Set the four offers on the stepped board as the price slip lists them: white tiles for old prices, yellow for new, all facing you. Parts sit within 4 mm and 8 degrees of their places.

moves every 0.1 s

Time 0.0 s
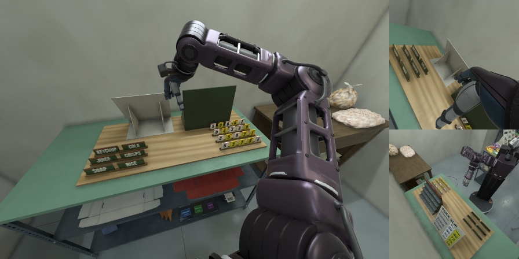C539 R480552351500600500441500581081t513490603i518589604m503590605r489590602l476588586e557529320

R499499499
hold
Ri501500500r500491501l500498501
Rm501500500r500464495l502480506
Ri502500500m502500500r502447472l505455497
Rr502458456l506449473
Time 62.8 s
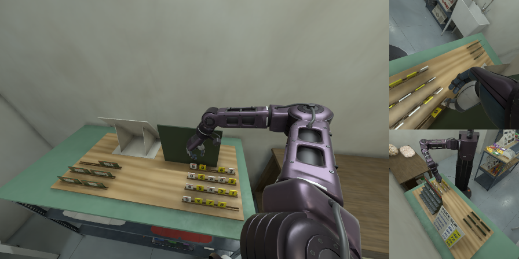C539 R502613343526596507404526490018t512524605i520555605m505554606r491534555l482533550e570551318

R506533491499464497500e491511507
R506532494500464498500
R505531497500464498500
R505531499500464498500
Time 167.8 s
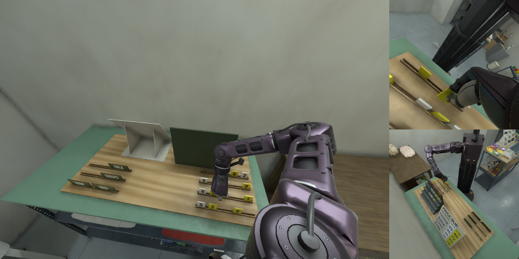C539 R526642315502599510484510402000t513532605i520543606m505545605r491535547l482535543e578562313

B542542501
B538537501
Rt503511496r500501499 B532532501
B523523500
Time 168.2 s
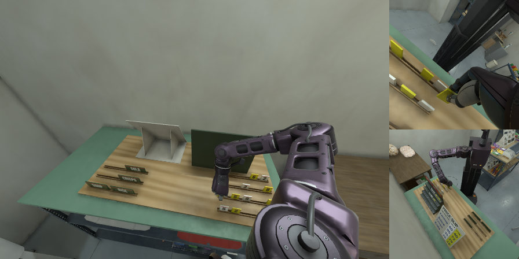C539 R527643315502599510484510402000t513532605i520543606m505545605r491535547l482535543e579562312

B513513500
hold
hold
hold
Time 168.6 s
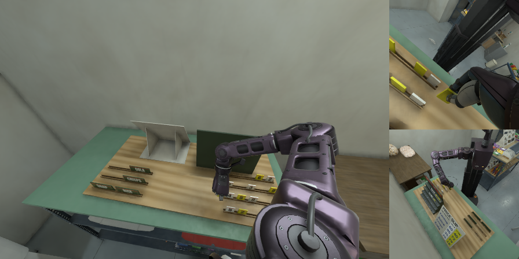C539 R527643315502599510484510402000t513532604i520543606m505545605r491536547l482535543e578562312

hold
hold
hold
hold
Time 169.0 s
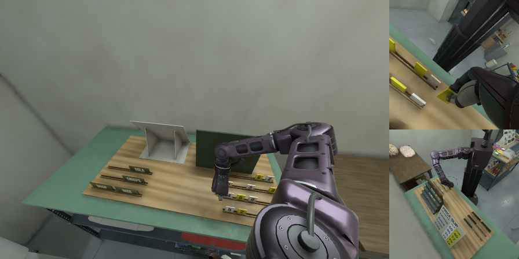C539 R527643315502599510484510402000t513532604i520543606m505545605r491536547l482535543e578562312

hold
R498492500501504499500
R495484502502509498500
R491478505503517497500
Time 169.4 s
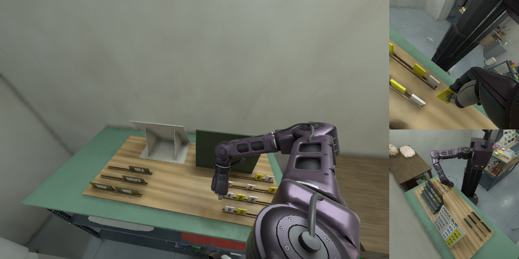C539 R526641315503599511481511402000t513532604i520543606m505545605r491536547l482535543e579561311

R488477508503524496500
R485476511503530495500
R483475513503533494500
R483473516502536493500
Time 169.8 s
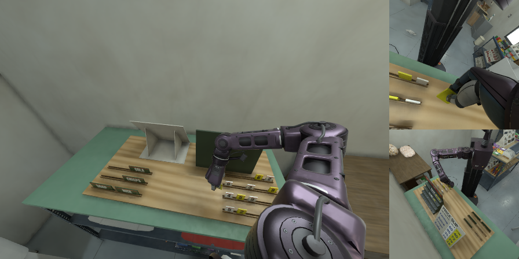C539 R521630319514598512446518418000t513532604i520543606m505545605r491536547l482535543e581559310

R484473517501537494500
R485471519499537495500
R485469520498537496500
R486467522498537498500
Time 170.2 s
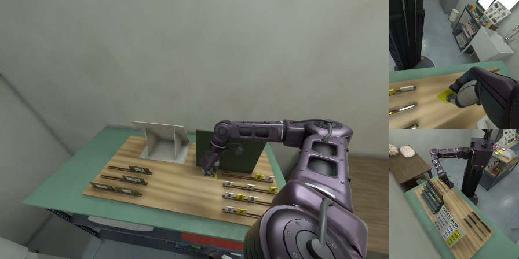C539 R516619326525597501415523453000t513532604i520543606m505545605r491536547l482535543e581558310

R487465524498537499500
R489463526497537501500
R489462528497537502500
R490461530498537503500
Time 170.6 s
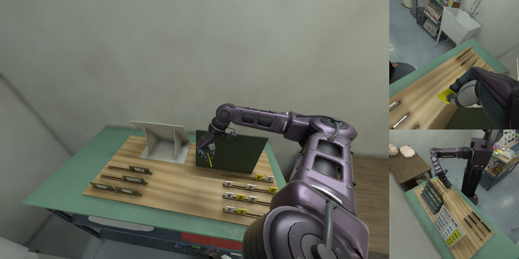C539 R511605336521597485402521500000t513532604i520543606m505545605r491536547l482535543e581556310

R491462531498536504500
R491462532498537505500
R492464534498537505500
R492469535498536505500e493491505
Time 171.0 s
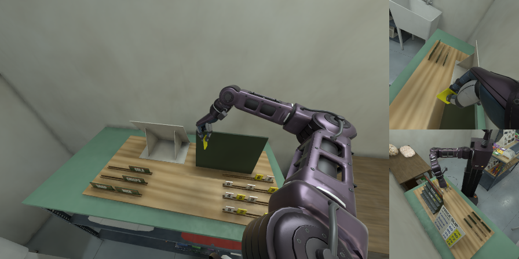C539 R508590349505597475413517546000t513532604i520543606m505545605r491536547l482535543e579554311

R493473536498536505500e492489505
R493479536498537505500
R494486537498537504500
R496495537498537503500
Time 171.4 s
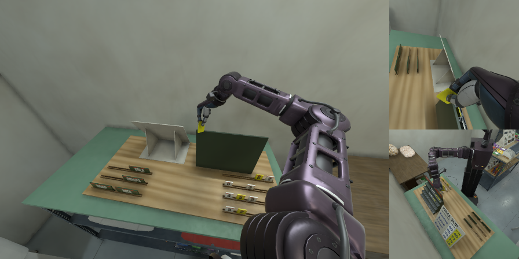C539 R505581364486595474444514582000t513532604i520543606m505545605r491536547l482535543e575550314

R497505537499537501500
R500520533499536497500
R502535529498535492500
R505550522496531487500
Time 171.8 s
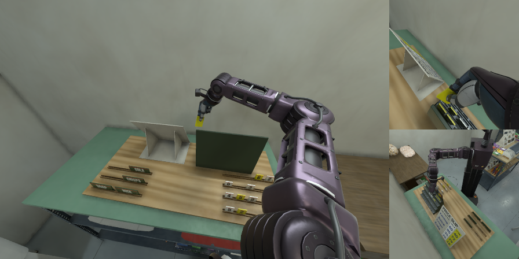C539 R505588377477595480490518598000t513532604i520543606m505545605r491536547l482535543e569549319

R507560515495526483500
R508561508495518483500e474508514
R507555503495511486500e475509513
R505542500497506491500
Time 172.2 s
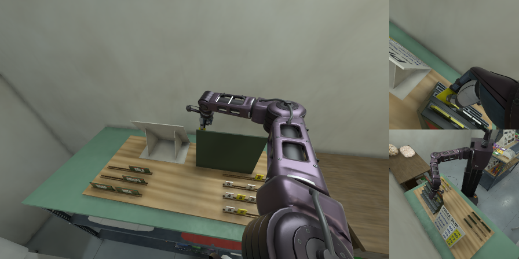C539 R508610382491597478520524595000t513532604i520543606m505545605r491536547l482535543e559552324

R503529498498503495500
R501515498
R500505498500501499500
hold
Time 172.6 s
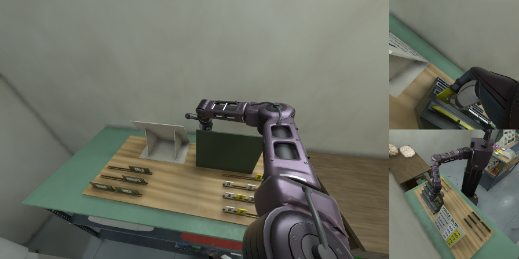C539 R509618382494597476524525594000t513532604i520543606m505545605r491536547l482535543e556554326

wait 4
R500499498
hold
hold
hold
R500500500
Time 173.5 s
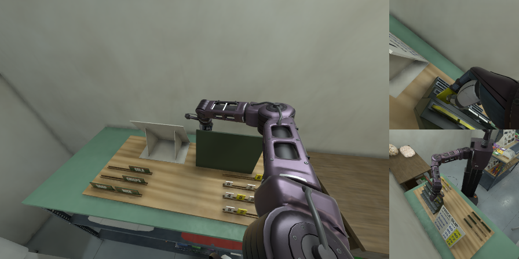C539 R509618382495597476525524594000t513532604i520543606m505545605r491536547l482535543e556554326

R500501502
R500501504
R501501504500500501500
R501501504
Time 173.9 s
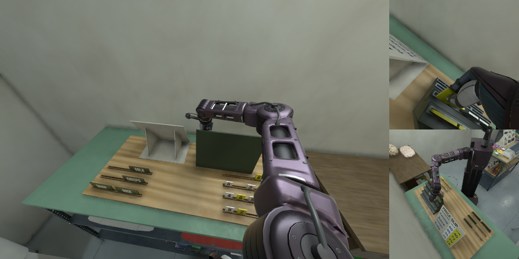C539 R509618384494597476524525594000t513532604i520543606m505545605r491536547l482535543e555555326

R501501504
R500501504t501511496m500495497
R500503502501500500500
R500505500
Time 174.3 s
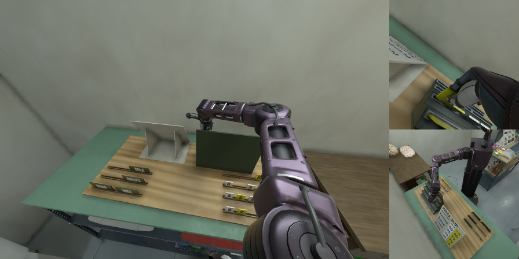C539 R510619386494597476524525594000t513532604i520543606m506545605r491536547l482535543e554555326

R500506499
R500506499
R500505499
R499505498
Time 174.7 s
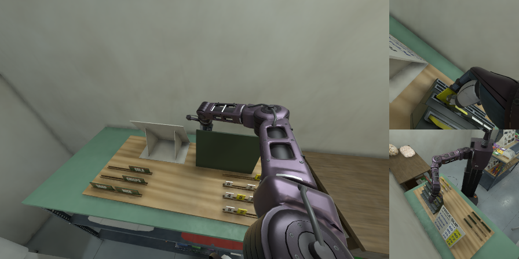C539 R510622386494597477524524594000t513532604i520543606m506545605r491536547l482535543e554556327

R499505498
R500505498
R500504499
R500504499
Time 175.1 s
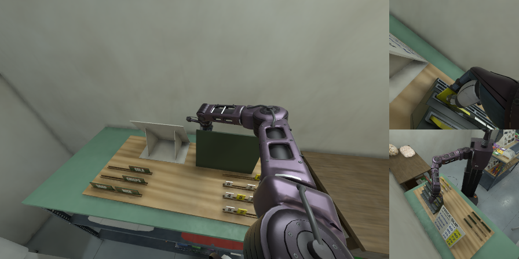C539 R510624386494597477524524594000t513532604i520543606m506545605r491536547l482535543e554557327

R499503497
R499502495
R499502494
R499502494
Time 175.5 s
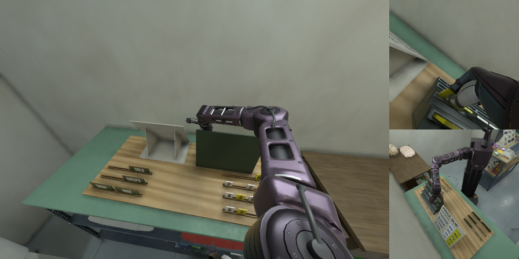C539 R509625384494597477524524594000t513531604i520543606m506544605r491536547l482535543e554558327

R499502494
R499502494
hold
hold
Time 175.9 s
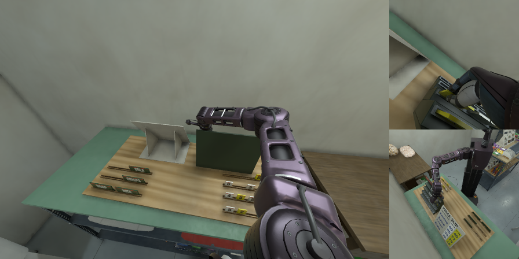C539 R509626383494597477524524594000t513531605i520543606m506544605r491536547l482535543e555558326

Rm499496499
hold
hold
Rt501508498i499496499m500497499
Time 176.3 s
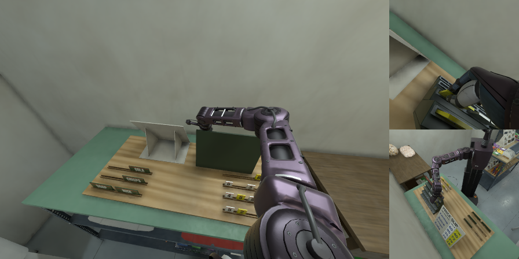C539 R509626383494597477524524594000t513531605i520543606m505544605r491536547l482535543e555558326

Rt500502500i500499500m500499500
Rt500499500i500502501m500502500
Rt500497500i500504501m500504500
Rt500494499i499508500m500507499r500500501l500500501
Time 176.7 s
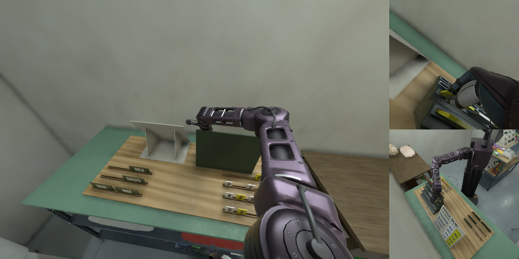C539 R509626383494597477524524594005t513528605i520545606m506547605r491536547l482535543e555558326

Rt500493499i499512499m500508500r500499503l500500502
Rt500497500i500509499m500505500l500499502
Rt500501500i500505499r500498505l501498504
R499497499t500502500i501500500r500500503l500499503
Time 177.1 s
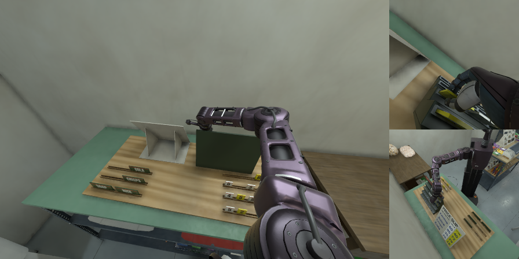C539 R509626383494597477524524594017t513524605i519555605m506553605r491534551l482533547e555558326

R500488499r500500503l500500503
R500476499501499500500i500499500r500500502l500500502
R499461501503497501500e509485496
R496449502506493502500r500500502e512481494
